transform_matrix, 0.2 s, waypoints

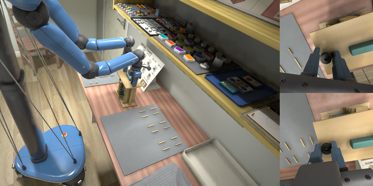R 591 -91 219, 0 0 -100, -2 100 0, 23. L 591 89 219, 0 0 -100, -45 -90 0, 30. Base. Camera 173 -966 954, 37 67 -64, 92 -35 17
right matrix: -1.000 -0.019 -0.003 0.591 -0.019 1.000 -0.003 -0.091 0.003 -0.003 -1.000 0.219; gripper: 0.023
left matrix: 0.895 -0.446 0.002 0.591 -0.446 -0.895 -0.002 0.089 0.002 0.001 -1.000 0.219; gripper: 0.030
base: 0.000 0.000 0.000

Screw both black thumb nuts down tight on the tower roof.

right matrix: -1.000 -0.019 -0.001 0.592 -0.019 1.000 -0.002 -0.091 0.001 -0.002 -1.000 0.219; gripper: 0.017
left matrix: 0.895 -0.446 0.001 0.586 -0.446 -0.895 -0.002 0.091 0.002 0.002 -1.000 0.219
